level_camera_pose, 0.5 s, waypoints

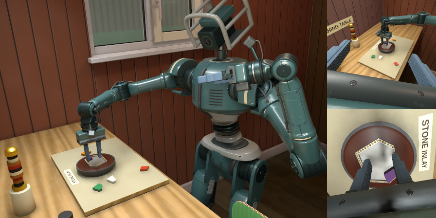R -329 557 1120, 0 100 0, -85 0 -53, 38. L 128 194 849, -86 22 46, 50 24 83, 110. Base. Camera 649, -2 31 95, 100 6 0
R418639530500600500415500447038 L532549462414522546550524583110 B500500500

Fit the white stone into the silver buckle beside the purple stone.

R436644510500600500413500450038
